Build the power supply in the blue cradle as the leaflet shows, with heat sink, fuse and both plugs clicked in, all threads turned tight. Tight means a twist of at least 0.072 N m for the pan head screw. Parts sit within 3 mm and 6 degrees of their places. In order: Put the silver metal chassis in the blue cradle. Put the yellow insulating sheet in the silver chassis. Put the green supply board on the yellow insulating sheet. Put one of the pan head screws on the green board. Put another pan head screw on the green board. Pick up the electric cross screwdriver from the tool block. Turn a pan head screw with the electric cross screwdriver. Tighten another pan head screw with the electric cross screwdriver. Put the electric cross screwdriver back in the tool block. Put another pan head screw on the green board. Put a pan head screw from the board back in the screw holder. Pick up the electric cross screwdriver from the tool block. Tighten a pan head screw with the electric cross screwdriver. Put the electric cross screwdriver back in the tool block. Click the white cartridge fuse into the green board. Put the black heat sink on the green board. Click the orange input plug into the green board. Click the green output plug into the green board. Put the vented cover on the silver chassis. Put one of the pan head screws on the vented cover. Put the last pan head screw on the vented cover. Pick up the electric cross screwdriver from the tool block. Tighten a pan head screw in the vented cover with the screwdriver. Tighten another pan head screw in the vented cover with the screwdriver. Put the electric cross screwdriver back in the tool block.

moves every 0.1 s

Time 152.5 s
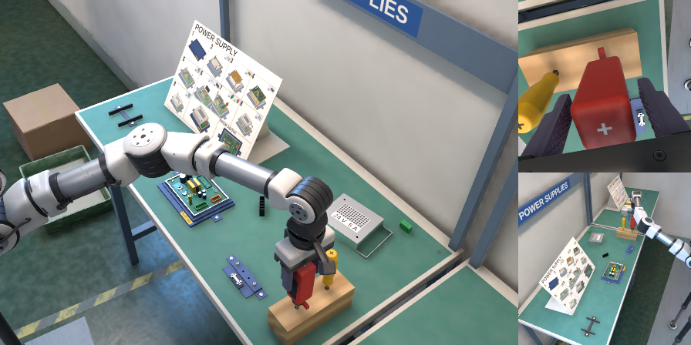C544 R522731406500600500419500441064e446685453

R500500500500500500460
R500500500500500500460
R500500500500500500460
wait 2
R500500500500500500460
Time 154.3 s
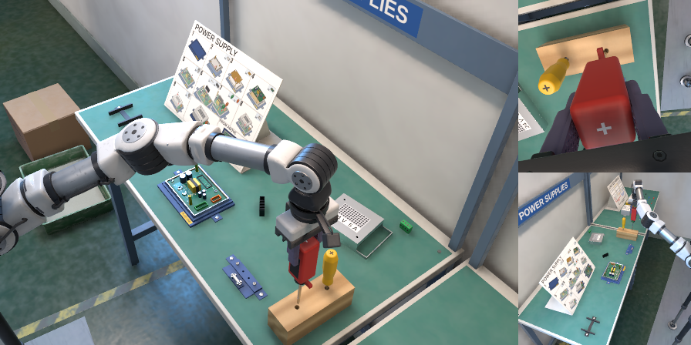C544 R522711406500600500419500441042e445677446

hold
hold
hold
R495488506
R489478515
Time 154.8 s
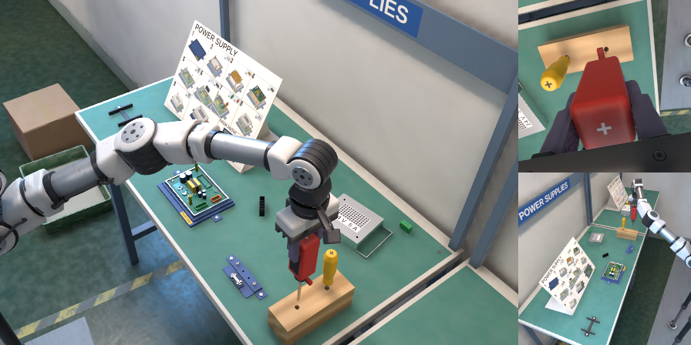C544 R522708406500600500419500441042e444675446

R478478529
R470488539
R466496545
R465500546
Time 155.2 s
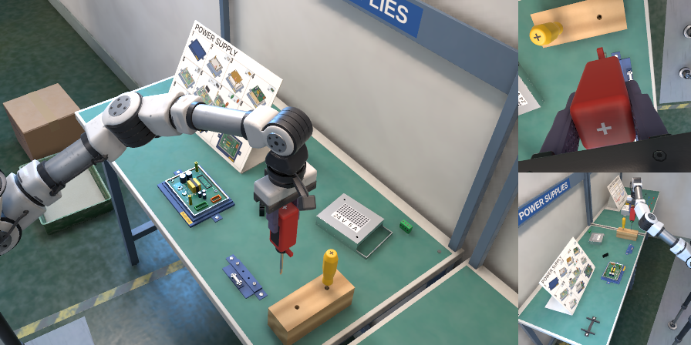C544 R511703421501600500419501441042e435671463

R465503545
R465504545
R465504546
R465504546
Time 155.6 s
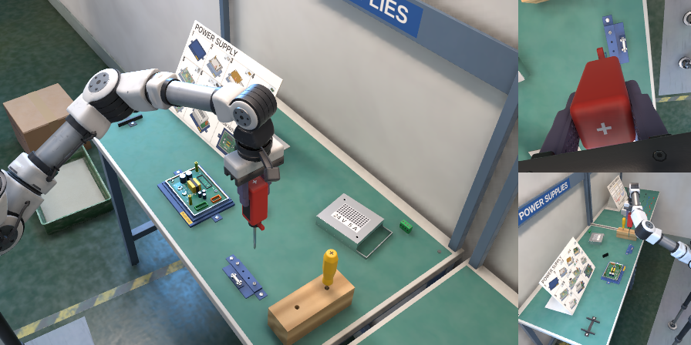C544 R497704439501600500419501441042e421671482

R465504545
R465504545
R465504546
R465504546
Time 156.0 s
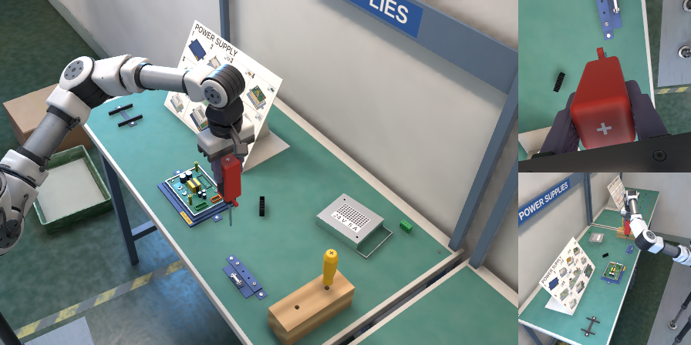C544 R483706458501600500419501441042e404673496

R466504545
R466503545
R466504545
R466504545
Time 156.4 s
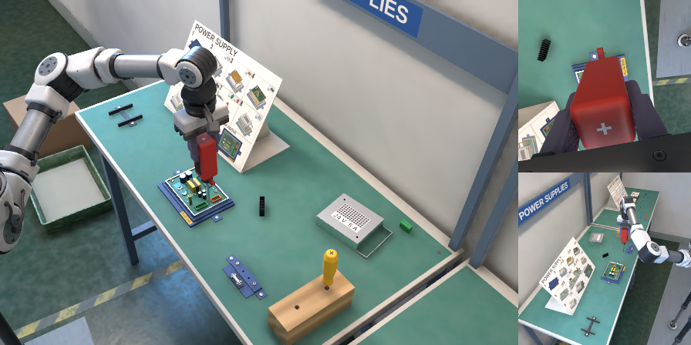C544 R468708476501600500419501441042e386677505

R466504545
R466503545e457503508
R465504545e455496503
R466505545e458500502
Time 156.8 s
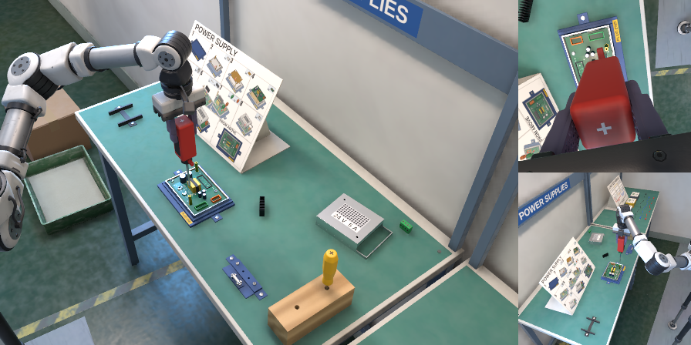C544 R454710495501600500419501441042e368678508

R467509544e463511504
R470515541e467513503
R477521530e471503499
R486522518e479498497
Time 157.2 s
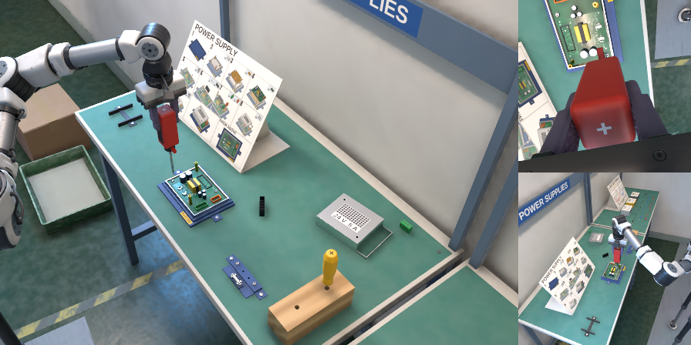C544 R442717511501600500419501441042e354682509

R494514507500501500500e488498498
R498505502
R500500500500500500500
hold
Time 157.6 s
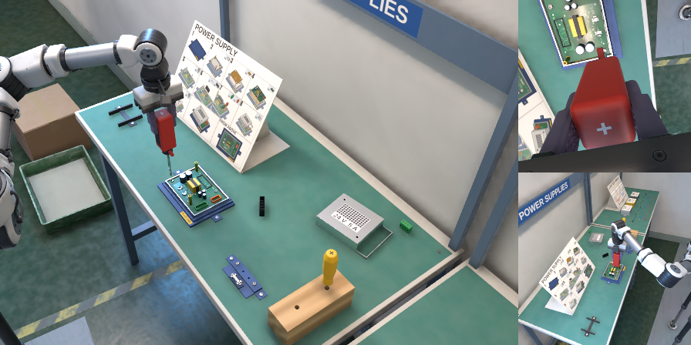C544 R440721513501600500419501442042e352681509

hold
R500504500
R500510501501501500500
R499512501
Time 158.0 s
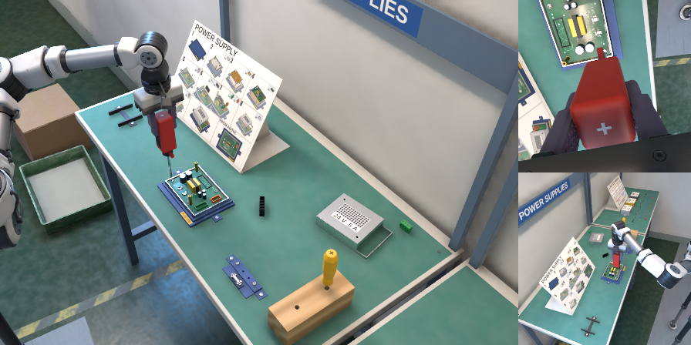C544 R441723513501600501418501442042e351682509

R500510500
R500509500
R500508500
R499508501
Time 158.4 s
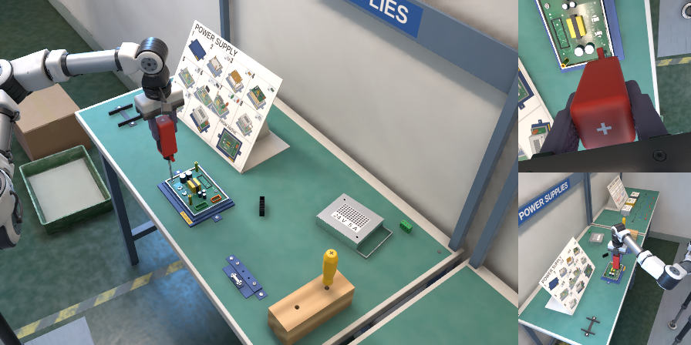C544 R441726513501600501418502442042e351684509

R500509501
R500510501
hold
hold
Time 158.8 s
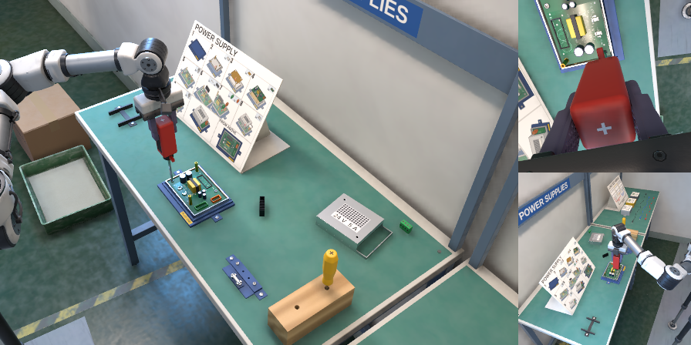C544 R440726513501600501418502442042e351684509

hold
hold
hold
hold
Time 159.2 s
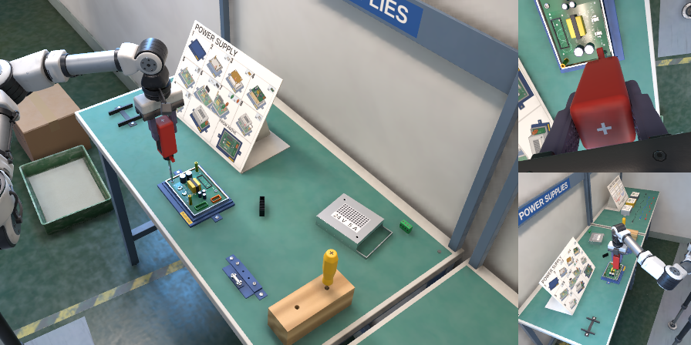C544 R440726513501600501418502442042e351684509

hold
R500510501
hold
hold
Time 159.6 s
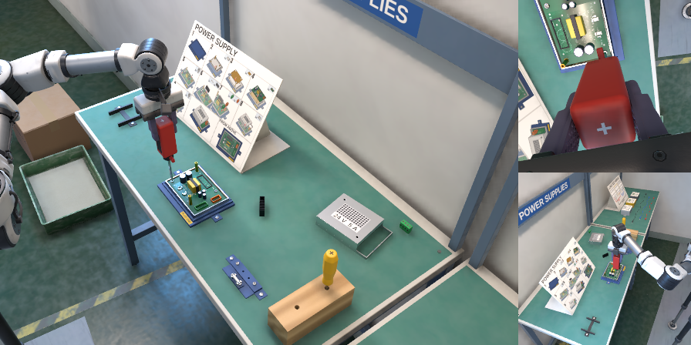C544 R440726513501600501418502442042e351684509

hold
hold
hold
hold
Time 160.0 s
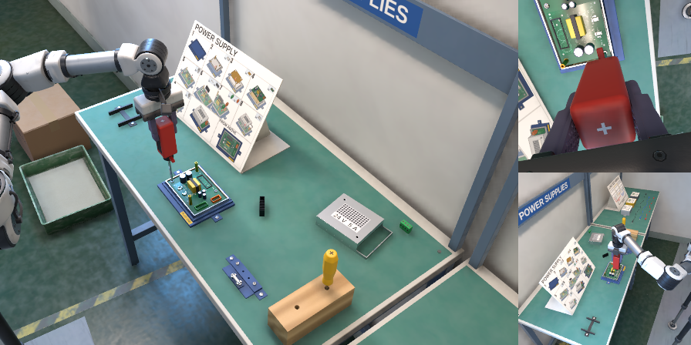C544 R440726513501600501418502442042e351684509

R500509501
hold
R500509501
hold
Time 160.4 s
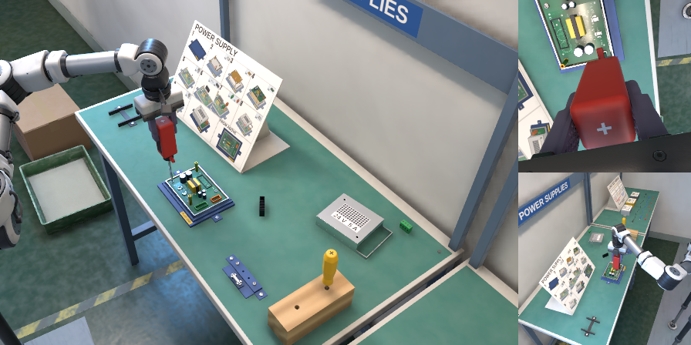C544 R440727513501600501418502442042e351684509

hold
hold
R501509501
hold
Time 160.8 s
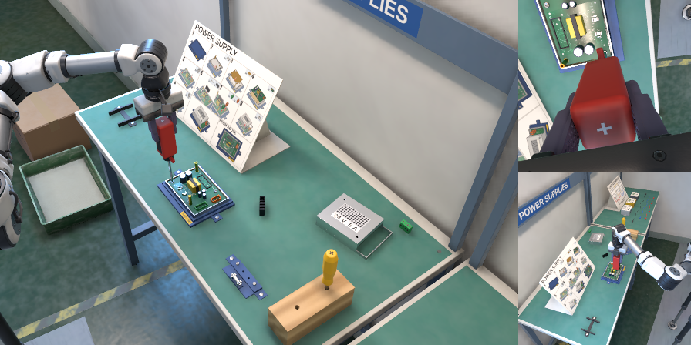C544 R440727513501600501419502441042e351685510

hold
hold
hold
hold
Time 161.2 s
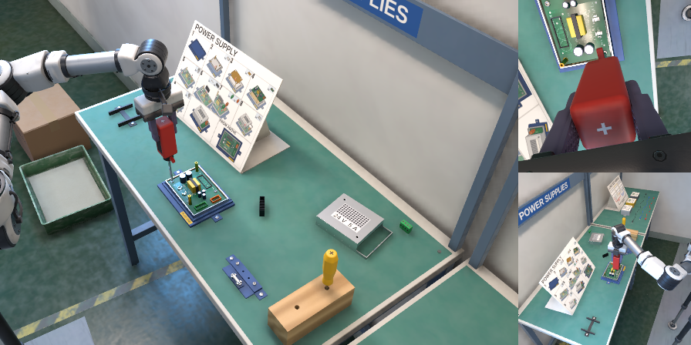C544 R440727513501600501419502441042e351684509

hold
hold
R500505501500500501500
R500500501500498500500
R500491501500497500500
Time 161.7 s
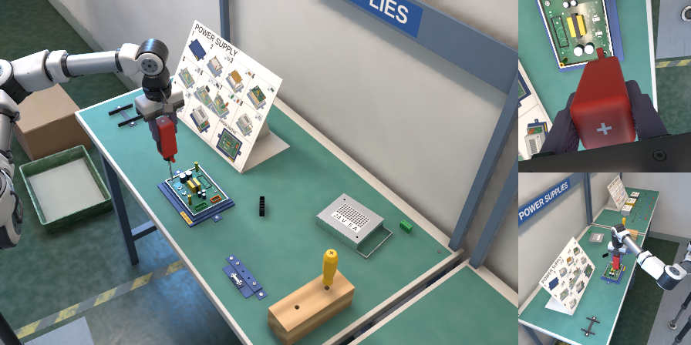C544 R440727514501600501420501439042e351684509

R501480499
R505468493501499500500
R511465484
R522474472
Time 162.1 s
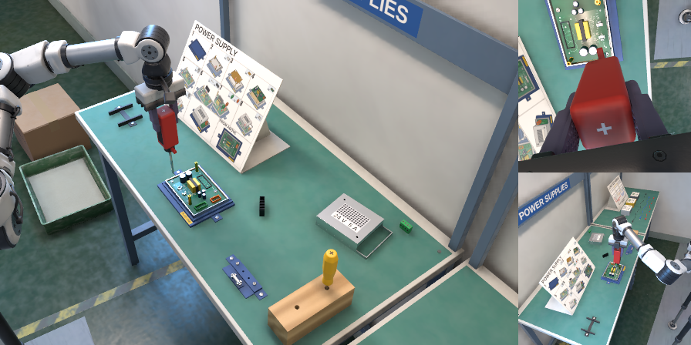C544 R444715509501600502421501438042e354679508

R529485461500501500500
R533493455
R534494454
R534495454
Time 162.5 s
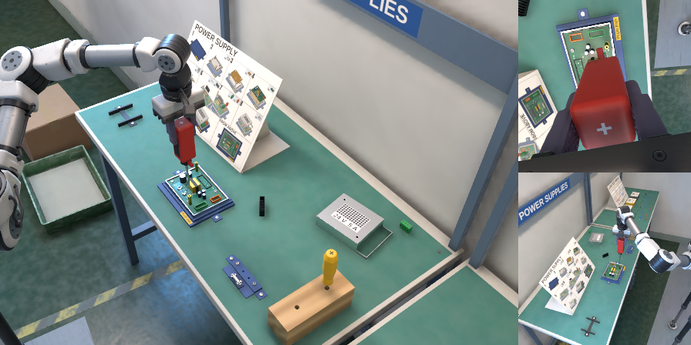C544 R457712491501600501421501439042e368673506

R534495454
R534495454500501500500
R534495455
R534494455e547504488
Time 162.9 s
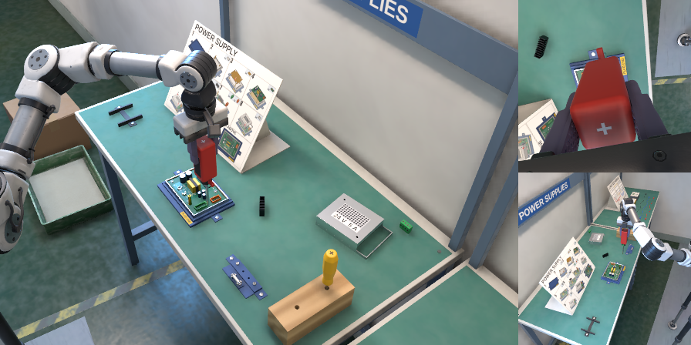C544 R471710472500600502420501440042e385669502

R534495455500500500500e548507486
R534495454
R534495454
R534494454
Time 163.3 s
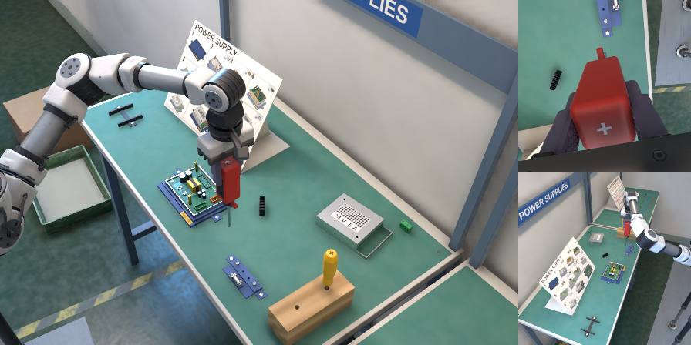C544 R486708453500600501420501439042e405670494

R534495455
R534495455
R534495455
R534494454500501499500
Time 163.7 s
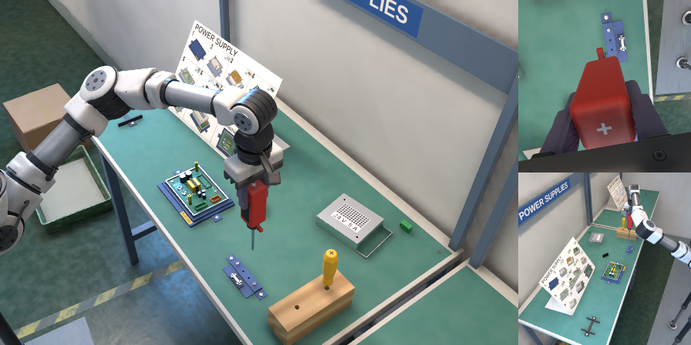C544 R500706435500600501420500440042e422669480

R534494455
R534494455
R534495455
R534499455500501499500
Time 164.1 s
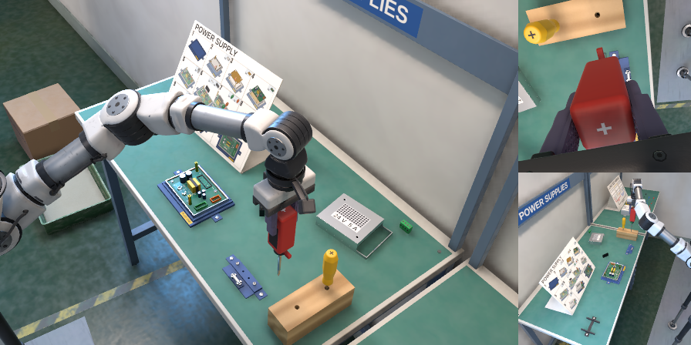C544 R514705416500600501420500440042e436670460

R531504459500502499500
R522515471
R512523485
R505518497
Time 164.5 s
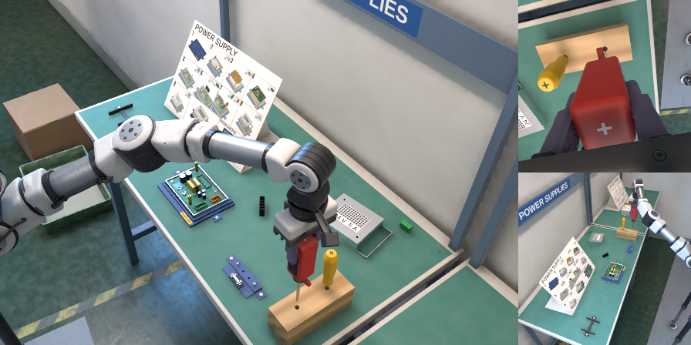C544 R522711405500600501419501441042e444675446

hold
hold
hold
hold
R500501500
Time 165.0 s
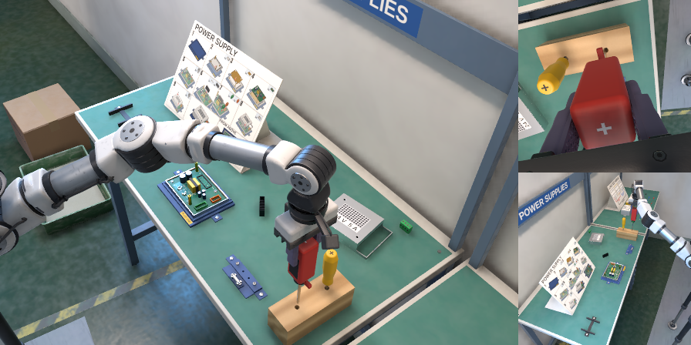C544 R522712406501600501419501442042e444676446

R499503500499500500500
R499505500
R499505500
R500504499
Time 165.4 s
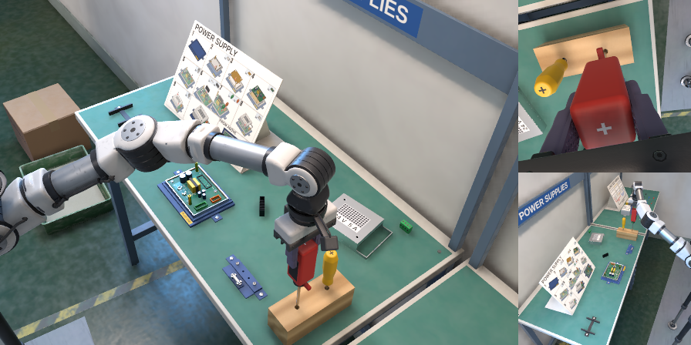C544 R522714406501600500419500442042e444676448

R500504499
R500504500
R500505500
R500505500
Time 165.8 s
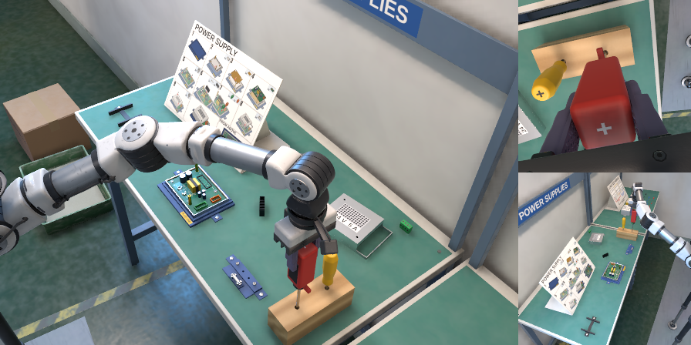C544 R522716405501600500419501441042e444677448

R499505500
R499504500
R500504500
hold
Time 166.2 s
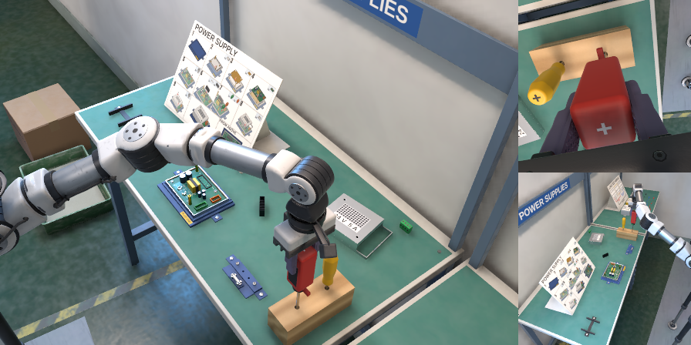C544 R522719405501600500419501442042e445678449

hold
hold
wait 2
R499508500
R499517500
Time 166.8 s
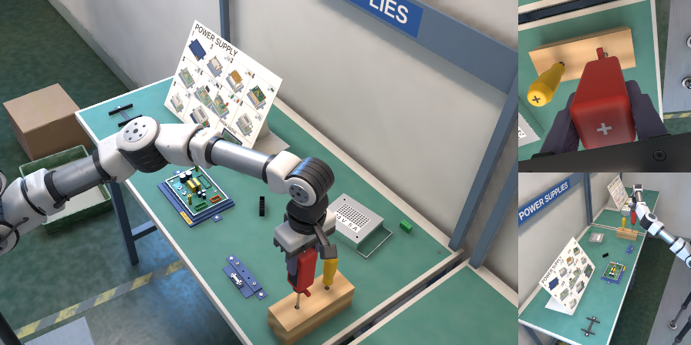C544 R522720405501600500419501442042e445679450

R500524501
R500522500
R500517500
R500511500500500500518
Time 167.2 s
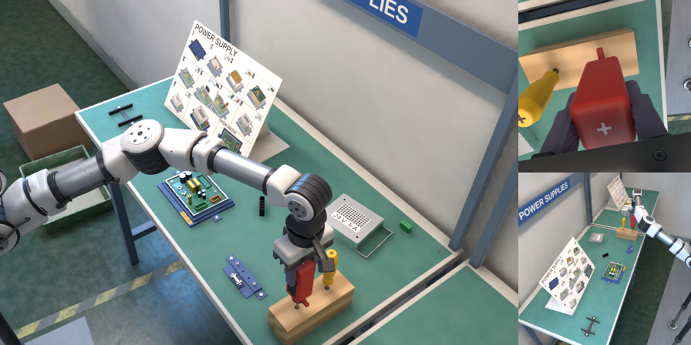C544 R522729405501600500419501442042e445683452

R500506500
hold
hold
hold
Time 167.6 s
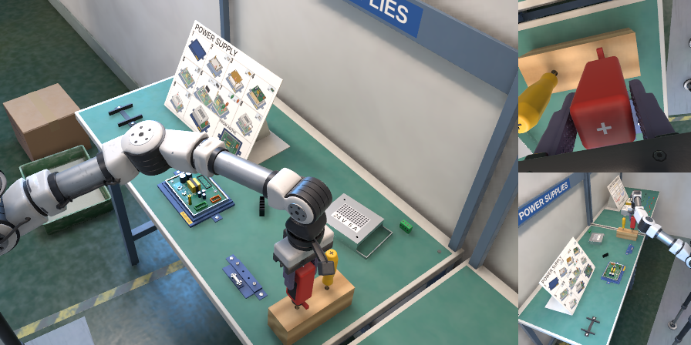C544 R522731405500600500419500441056e445684453

hold
hold
hold
R499488500
R499476500
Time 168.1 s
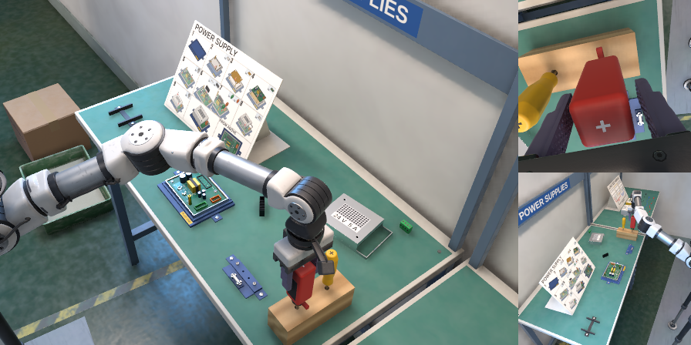C544 R522729405500600500419500441060e445683452

R500467500
R500466501
R497466503499500499500
R491469507497500497500
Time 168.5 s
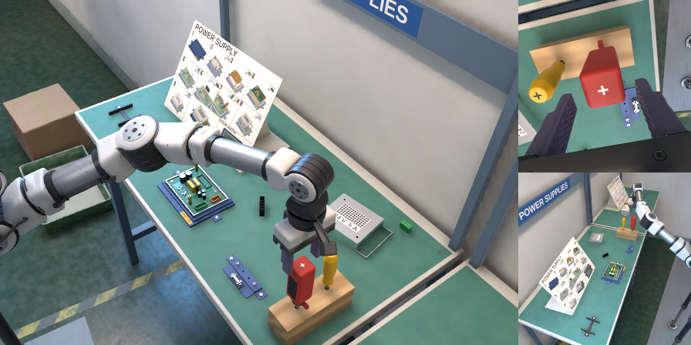C544 R521715406501600499419500442060e444677450

R481487518493500495500
R471506527490501493500
R465517533487500492500
R463516532485500491460
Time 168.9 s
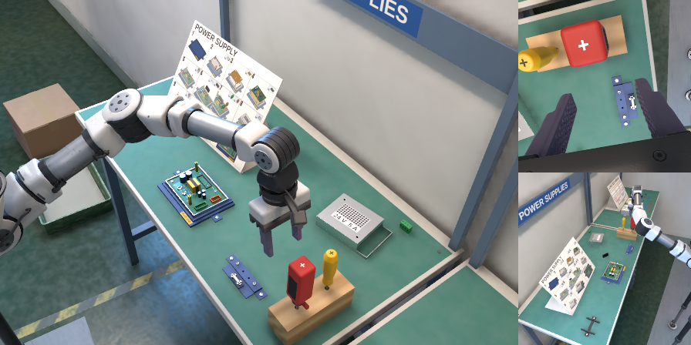C544 R511715415511599487419501442060e432676473

R463513531484500490460
R464512531484501490460
R467520529486501491461
R471530526487500492500
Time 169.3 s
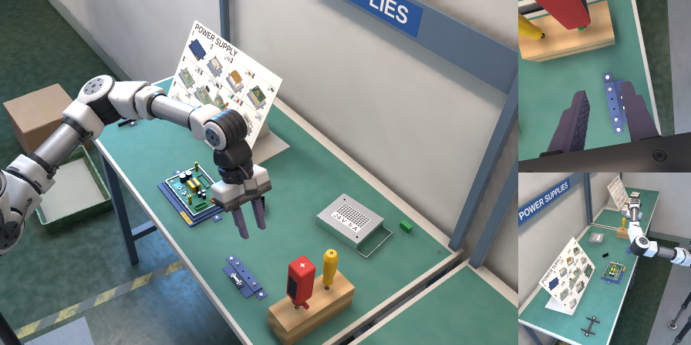C544 R497721428524591467418501442025e410687498

R475540522489500493500
R479544519491500495500
R482548516493501496500
R485550514494501496500
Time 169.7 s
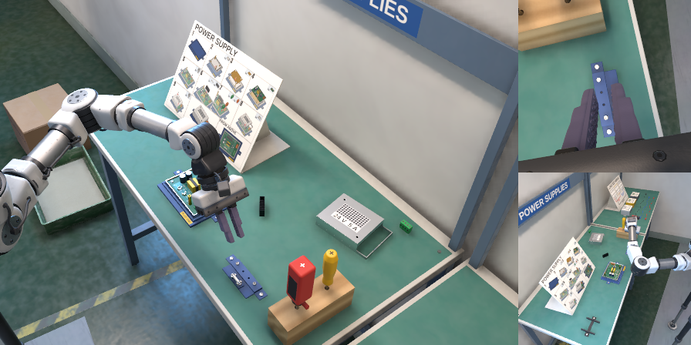C544 R488738436532584456418500442015e393706509

R487551510495500496500
R491550506496500496500
R497543499497500497500
R501533495498500499500
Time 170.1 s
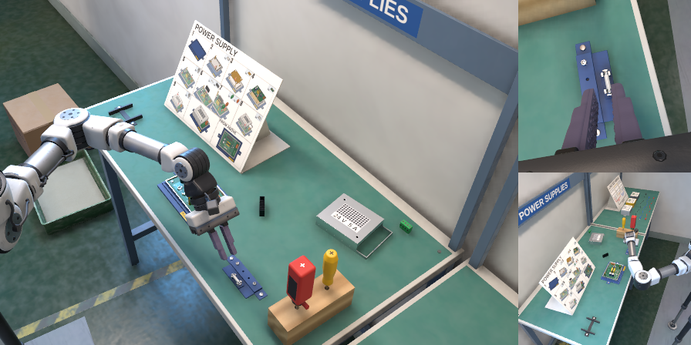C544 R484758439536579450418501443015e384721511

R502518496
hold
R500500500
hold
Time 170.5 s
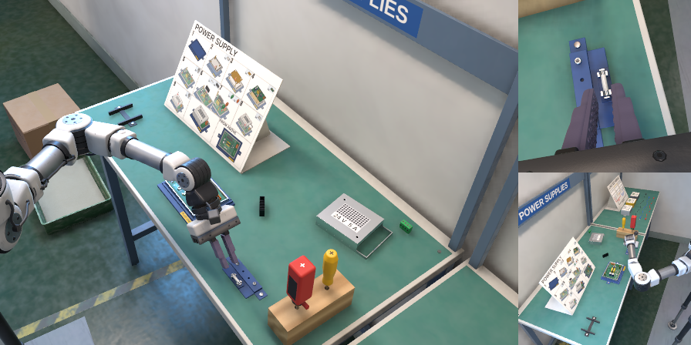C544 R484763437536579450418501442015e384724511

R501501499
R504507495
R507513492
R508515490
